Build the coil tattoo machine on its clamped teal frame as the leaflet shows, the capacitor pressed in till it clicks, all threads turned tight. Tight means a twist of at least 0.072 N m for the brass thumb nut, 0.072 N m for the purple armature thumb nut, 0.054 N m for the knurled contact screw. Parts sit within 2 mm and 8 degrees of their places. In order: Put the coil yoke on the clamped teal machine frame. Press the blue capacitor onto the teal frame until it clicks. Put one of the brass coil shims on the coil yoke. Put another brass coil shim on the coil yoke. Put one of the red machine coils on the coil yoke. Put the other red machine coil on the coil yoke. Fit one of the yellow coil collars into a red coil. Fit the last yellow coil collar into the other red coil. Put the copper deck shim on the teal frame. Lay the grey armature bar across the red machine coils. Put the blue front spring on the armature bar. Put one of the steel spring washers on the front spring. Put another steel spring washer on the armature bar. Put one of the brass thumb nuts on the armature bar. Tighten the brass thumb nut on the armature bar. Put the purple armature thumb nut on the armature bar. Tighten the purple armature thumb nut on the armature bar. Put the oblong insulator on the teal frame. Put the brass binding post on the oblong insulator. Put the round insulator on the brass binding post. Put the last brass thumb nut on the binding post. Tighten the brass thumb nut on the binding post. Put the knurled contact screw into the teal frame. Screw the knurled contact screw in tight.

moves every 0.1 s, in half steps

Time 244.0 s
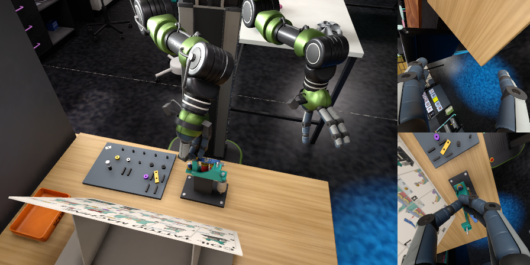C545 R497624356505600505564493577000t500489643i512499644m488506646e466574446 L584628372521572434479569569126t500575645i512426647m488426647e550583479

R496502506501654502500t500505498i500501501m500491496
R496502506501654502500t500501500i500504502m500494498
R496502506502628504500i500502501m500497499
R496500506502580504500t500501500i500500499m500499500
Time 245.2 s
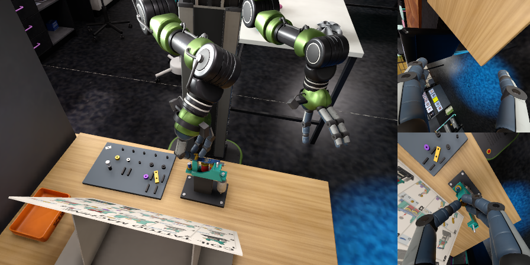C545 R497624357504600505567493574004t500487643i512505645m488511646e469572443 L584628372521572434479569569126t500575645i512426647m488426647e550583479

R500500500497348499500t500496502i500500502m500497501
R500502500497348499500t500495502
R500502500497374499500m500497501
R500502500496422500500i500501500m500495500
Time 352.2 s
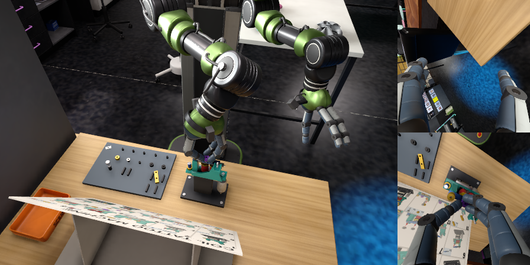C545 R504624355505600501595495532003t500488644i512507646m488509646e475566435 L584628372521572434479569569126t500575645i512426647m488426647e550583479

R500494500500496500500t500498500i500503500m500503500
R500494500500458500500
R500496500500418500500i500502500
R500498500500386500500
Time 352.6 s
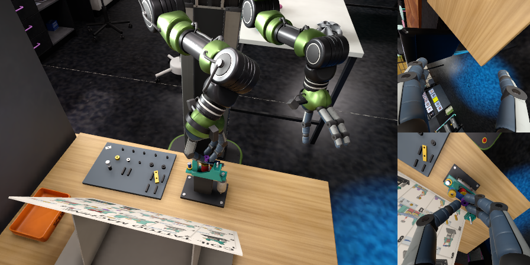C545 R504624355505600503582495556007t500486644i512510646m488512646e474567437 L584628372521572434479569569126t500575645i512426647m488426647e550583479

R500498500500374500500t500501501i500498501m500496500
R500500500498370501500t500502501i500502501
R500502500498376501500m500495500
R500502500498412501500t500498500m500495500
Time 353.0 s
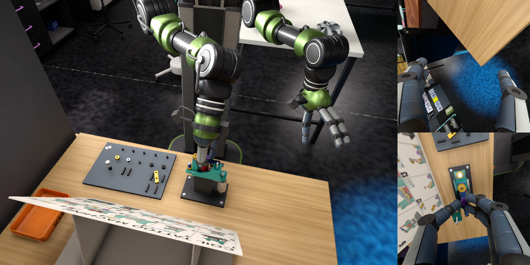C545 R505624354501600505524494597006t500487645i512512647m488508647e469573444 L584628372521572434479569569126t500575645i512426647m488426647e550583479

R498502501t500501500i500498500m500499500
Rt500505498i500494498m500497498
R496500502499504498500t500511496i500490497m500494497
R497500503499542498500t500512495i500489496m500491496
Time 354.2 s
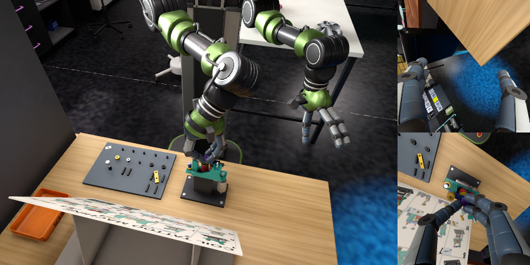C545 R504624355505600501595495532003t500488644i512510646m488505645e475566435 L584628372521572434479569569126t500575645i512426647m488426647e550583479

R499494503502496499500t500497500i500503500m500503500
R499494503502458499500t500497500m500503500
R499496503500418500500i500502500
R500498500500386500500t500501500m500502500
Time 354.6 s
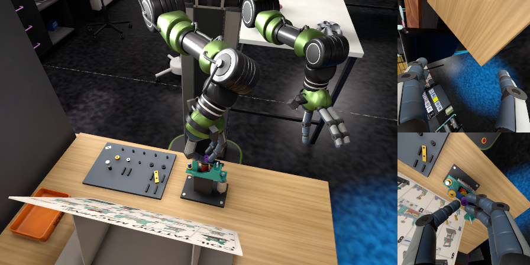C545 R504624355505600503583494556008t500485644i512513646m488508645e474567437 L584628372521572434479569569126t500575645i512426647m488426647e550583479

R500498500498372501500t500502501i500496500m500499501
R500500500498368501500m500503501
R500502500497376499500t500498501i500495500
R499502498497412499500i500495500
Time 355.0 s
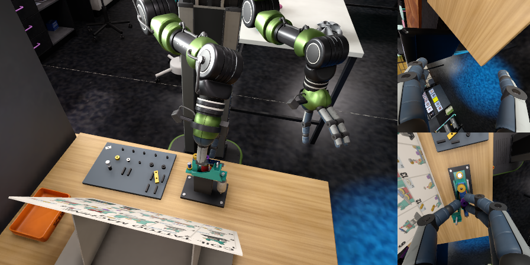C545 R504624355501600506524494597007t500486645i512509647m488510646e469573444 L584628372521572434479569569126t500575645i512426647m488426647e550583479

Ri500498500
Rt500506498i500497498m500497499
R499500503499504498500t500511496i500493496m500493497
R499500503500542500500t500514494i500490495m500490496
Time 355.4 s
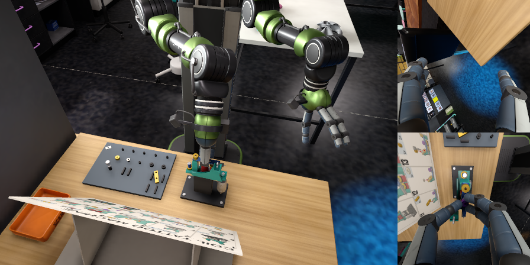C545 R504624354501600505514495599003t500489644i512509646m488509646e467574446 L584628372521572434479569569126t500575645i512426647m488426647e550583479

R497500503500582500500t500510496
R497498503500614500500t500506498i500495498m500495499
R498498505498628501500t500506498i500495498m500494498
R498498505498632501500t500508497m500493498
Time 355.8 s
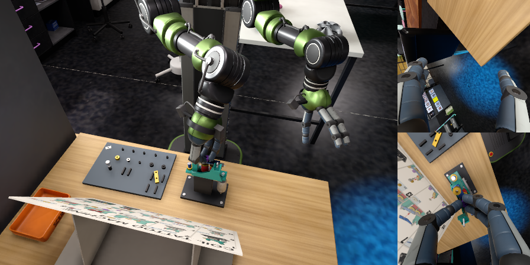C545 R504625355504600504569494572001t500489644i512506645m488509646e471571442 L584628372521572434479569569126t500575645i512426647m488426647e550583479

R498498505498626501500t500507497m500494498
R499496503500590500500t500502499i500499500m500498499
R499496503501548502500t500499500i500501500m500501500
Rt500498500i500503500m500503500
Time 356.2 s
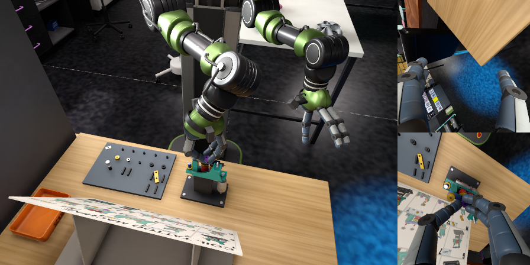C545 R504625355505600501594494532003t500488644i512507646m488509646e475566435 L584628372521572434479569569126t500575645i512426647m488426647e550583479

R500494500501498502500t500497500i500503500m500503500
R500494500500460500500
R502494499500418500500i500502500m500502500
R500498500500386500500t500501500m500501500
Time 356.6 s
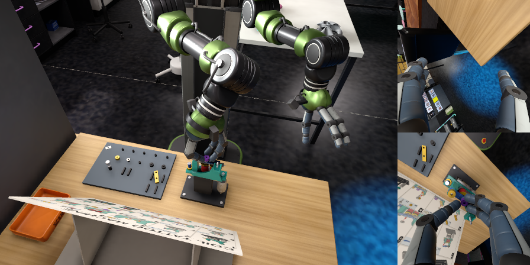C545 R504624355505600503582494556009t500486644i512510646m488512646e474567437 L584628372521572434479569569126t500575645i512426647m488426647e550583479

R500498500498374501500t500501501i500502501m500497501
R498500501498370501500t500502501
R498502501497376499500t500503501m500496501
R498502501497412499500t500499500m500495500
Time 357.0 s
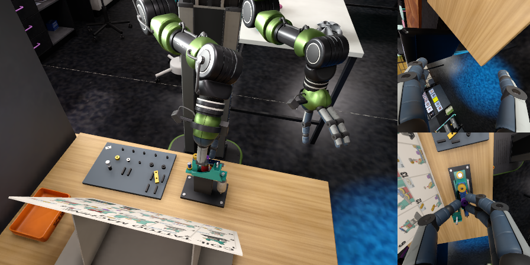C545 R504624354501600506523494597006t500487646i512512647m488509647e469573444 L584628372521572434479569569126t500575645i512426647m488426647e550583479

Rt500501500m500499500
Rt500505498i500496499m500496498
R498500501500504500500t500510496i500492497m500493496
R496500502500542500500t500508496
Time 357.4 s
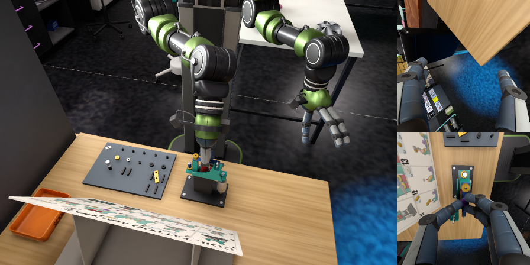C545 R505624354501600505514495599002t500490644i512510646m488507646e467574446 L584628372521572434479569569126t500575645i512426647m488426647e550583479

R495500504500582500500t500508497
R495498504500614500500
R496498506500628500500
R496498506498632501500t500508497i500493498m500494498
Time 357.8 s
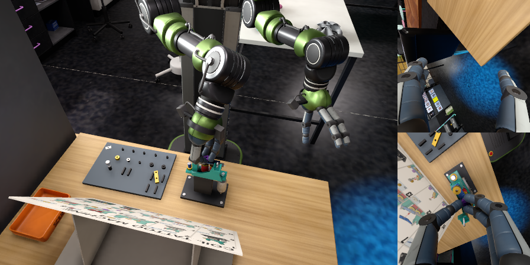C545 R504625354504600504562494578001t500489645i512509646m488506645e471571441 L584628372521572434479569569126t500575645i512426647m488426647e550583479

R496498506498624501500t500509496i500493497
R498498505499588503500t500506497i500496498m500498499
R498496505501546502500t500499500i500502500m500505501
Rt500495501i500505501m500509501
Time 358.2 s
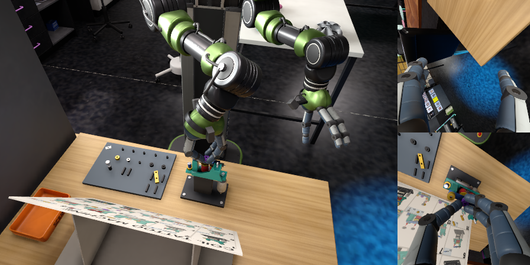C545 R504625355505600501595495532004t500488645i512510646m488507646e475566435 L584628372521572434479569569126t500575645i512426647m488426647e550583479

Rt500494501i500506501m500509501
R499498503t500495501m500509501
Rt500498500m500505500
Ri500501500m500501500
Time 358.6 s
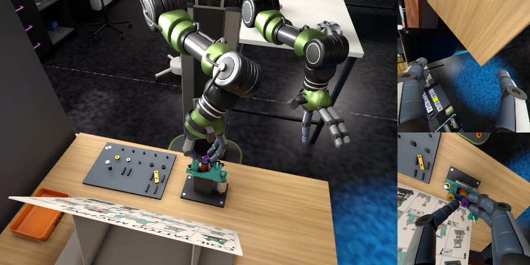C545 R504624355505600501595495531015t500484645i512515647m488516646e475565435 L584628372521572434479569569126t500575645i512426647m488426647e550583479

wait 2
R499496503m500499500
R499494503500498500500
R499494503500466500500
R500496500500426500500
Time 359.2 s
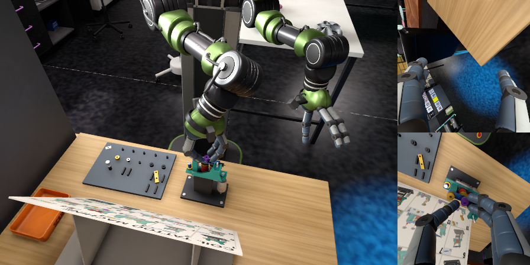C545 R504624355505600501595495532015t500484645i512515647m488515646e475566435 L584628372521572434479569569126t500575645i512426647m488426647e550583479

R500498500500392500500
R500500500500376500500t500502500i500497500m500498500
R498500501498370501500t500504500i500494500m500495500
R498502501497370499500
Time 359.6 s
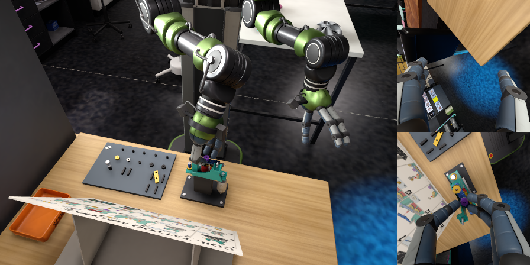C545 R505624354503600505552494585011t500485645i512513647m488514646e470571442 L584628372521572434479569569126t500575645i512426647m488426647e550583479

R498502501497404499500t500504500i500494499m500495500
R498500501497446499500t500499500i500494499m500495500
R500500500i500494500m500495500
R498500501497498499500t500503499i500497499m500498499
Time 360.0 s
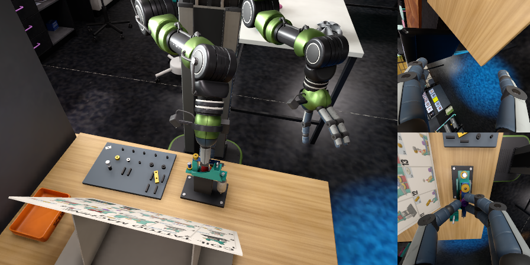C545 R504624354501600505512495599006t500487645i512509647m488509647e467574446 L584628372521572434479569569126t500575645i512426647m488426647e550583479

R498500501500534500500t500509497i500494497m500495497
R496500502500576500500t500513494i500490494m500492495
R496500502500610500500t500511495m500491496
R495498504500626500500t500510496i500492497m500492497
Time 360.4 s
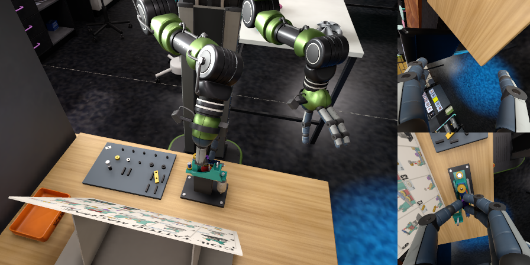C545 R504625354503600505543494590000t500490644i512508646m488507645e469572443 L584628372521572434479569569126t500575645i512426647m488426647e550583479

R496498506498630501500m500494498
R496498506498630501500t500509497i500492497m500496499
R498496505499598503500t500504498i500496498m500499499
R500496504501556502500t500499500i500500499m500501500
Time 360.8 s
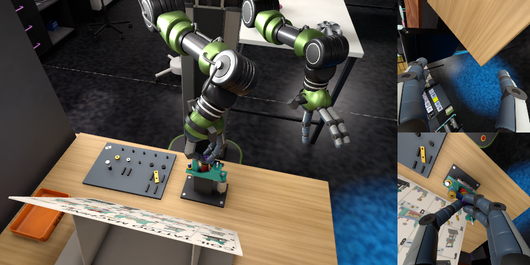C545 R504625355505600501592495540000t500490644i512508646m488505645e474566436 L584628372521572434479569569126t500575645i512426647m488426647e550583479

R500496504t500498500i500502500m500502500
R499494503500502500500t500497500i500503500m500503500
R499494503500466500500m500503500
R499494503500424500500m500503500
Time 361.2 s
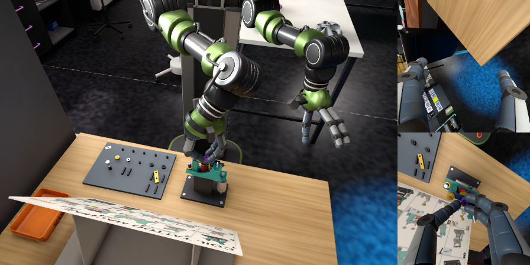C545 R504624354505600501593495535006t500487644i512511646m488508645e475566435 L584628372521572434479569569126t500575645i512426647m488426647e550583479

R501498502500390500500t500501500
R500498500500376500500t500500501i500498500m500501501
R499500498498370501500t500498501i500496500m500498501
R499502498498372501500m500498501
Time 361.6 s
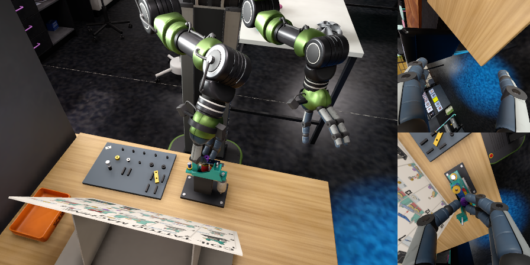C545 R505624354503600505551494586008t500486645i512511646m488510646e470571442 L584628372521572434479569569126t500575645i512426647m488426647e550583479

R498502501497404499500i500501500m500497501
R498500501497446499500t500501500i500499500m500501500
R498500501t500505498i500496498m500498499
R498502501500498500500t500510496i500491497m500494497
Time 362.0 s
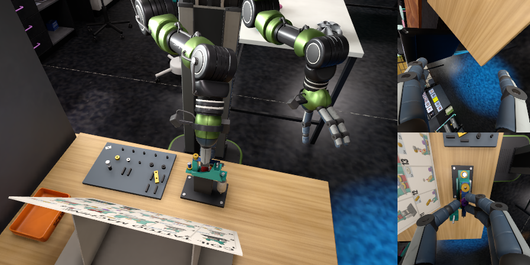C545 R505624354501600505512495599007t500486645i512511647m488508646e467574446 L584628372521572434479569569126t500575645i512426647m488426647e550583479

R496500502500534500500t500512495i500488495m500491496
R494500502500576500500
R495498504499610498500t500507497i500491496m500493497
R495498504500626500500t500505498i500494498m500495498
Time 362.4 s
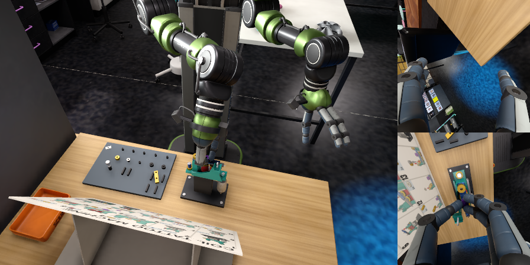C545 R504625354503600505543494590000t500489644i512508646m488505645e469572443 L584628372521572434479569569126t500575645i512426647m488426647e550583479

R496498506498630501500t500507497i500493497
R496498506499628503500t500507498
R496498506499596503500t500503499i500497499m500499500
R497496503501554502500t500499500i500501500m500501500
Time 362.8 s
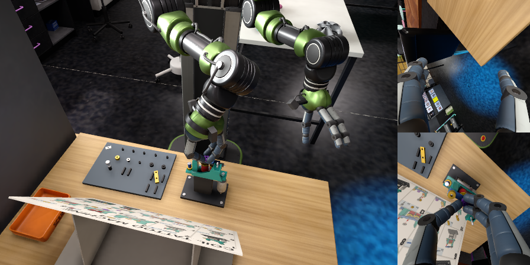C545 R504625355505600501592495539000t500489644i512508646m488505645e475566436 L584628372521572434479569569126t500575645i512426647m488426647e550583479

R499496503500520500500t500498500i500502500m500502500
R499494503500502500500t500497500i500503500m500503500
R499494503500466500500
R500494500500424500500
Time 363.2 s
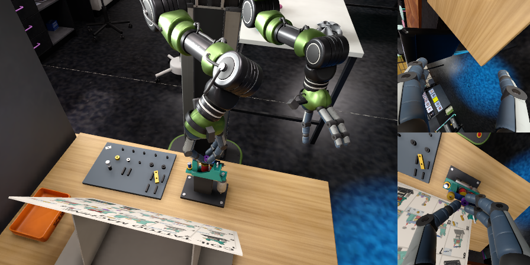C545 R504624355505600501595495532006t500487644i512511646m488507645e475566435 L584628372521572434479569569126t500575645i512426647m488426647e550583479

R500498500500390500500t500502500
R500498500500376500500t500499501i500498500m500501501
R498500501498370501500t500502501i500496500m500498501
R500502500497372499500t500497501
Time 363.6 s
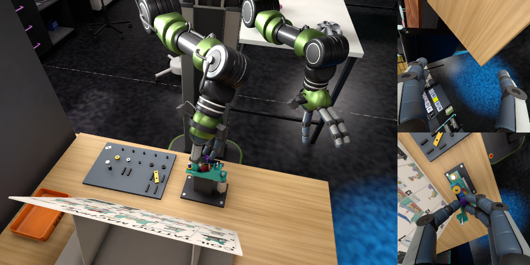C545 R505624354503600505551494586007t500486645i512511646m488509646e470571442 L584628372521572434479569569126t500575645i512426647m488426647e550583479

R500502500497404499500i500496500m500496500
R497502499497446499500t500501500i500499500m500499500
R497500499t500507498i500495498m500497498
R498500501497498499500t500512496i500491496m500494497
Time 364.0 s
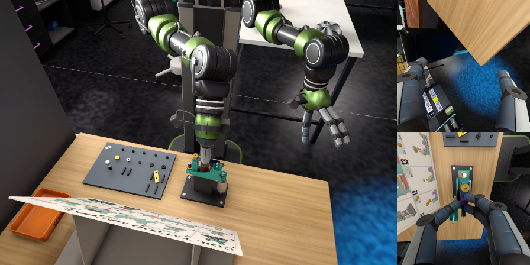C545 R505624354500600505512495599007t500485645i512510647m488507647e467574446 L584628372521572434479570569126t500575645i512426647m488426647e550583479

R496500502500534500500t500512495i500489495m500492496
R494500502500576500500i500489495m500491496
R495500504500610500500t500506498i500492497m500494498
R495498504500626500500t500506498
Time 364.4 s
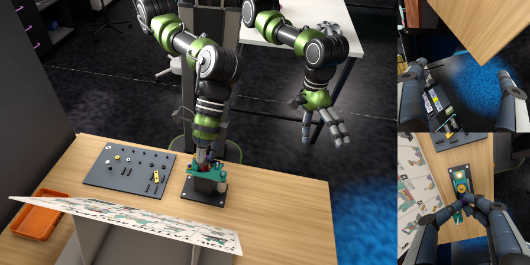C545 R504625354502600505535495593000t500490644i512508646m488505645e469572444 L584628372521572434479569569126t500575645i512426647m488426647e550583479

R496498506500630500500t500507497i500492497
R496498506500628500500i500493497
R498498505498598501500t500503499i500497499m500499500
Rt500499500i500501500m500501500
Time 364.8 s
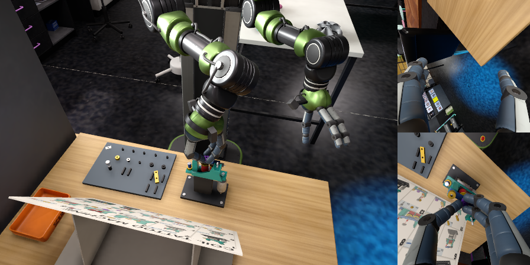C545 R504625355506600502592494539000t500489644i512508646m488504645e474566436 L584628372521572434479569569126t500575645i512426647m488426647e550583479

R499496503t500498500i500502500m500502500
R497494503501500502500t500497500i500503500m500503500
R499494503500466500500t500497500i500503500m500504500
R500494500500426500500
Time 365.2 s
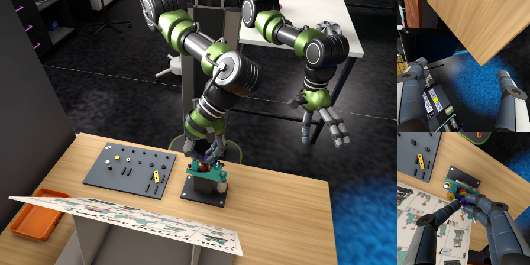C545 R504624354505600501593495535006t500486644i512511646m488506645e475566436 L584628372521572434479569569126t500575645i512426647m488426647e550583479

R500498500500392500500t500501500i500502500m500503500
R498498501500374500500t500500501i500498500m500501501
R498500501498368501500t500503501i500496500m500499501
R500500500498370501500t500503501
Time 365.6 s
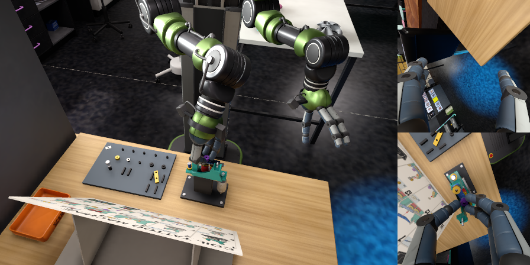C545 R504624355503600505551494586007t500486645i512511646m488508646e470571443 L584628372521572434479569569126t500575645i512426647m488426647e550583479

R499502498498404501500t500504500i500495500m500497501
R499502498497446499500t500499500i500498500m500501501
Rt500504498i500496498m500498499
Rt500508496i500492496m500494497
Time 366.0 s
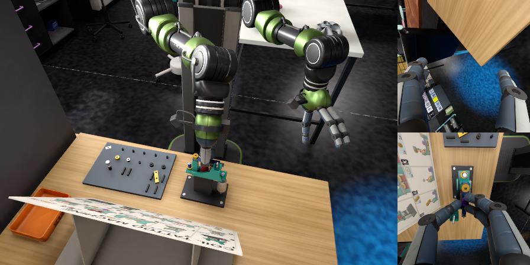C545 R505624354500600505511495599005t500487645i512510647m488508647e467574446 L584628372521572434479569569126t500575645i512426647m488426647e550583479

Rt500513494i500489495m500491495
Rt500511495
Rt500507497i500493497m500494498
Rm500495498
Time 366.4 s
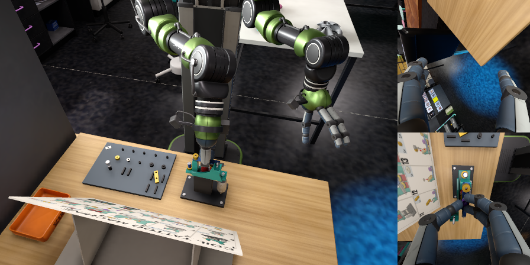C545 R505625354501600505511495599001t500490644i512509646m488507646e467574446 L584628372521572434479569569126t500575645i512426647m488426647e550583479

hold
hold
R497498503500516500500
R497498503500554500500
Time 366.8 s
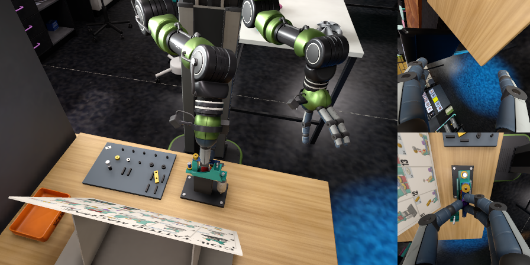C545 R504625354501600505513495599001t500490644i512509646m488507646e467574446 L584628372521572434479569569126t500575645i512426647m488426647e550583479

R495498504500594500500
R495498504500620500500
R498498505500628500500
R498498505498630501500t500509496i500493497m500493497
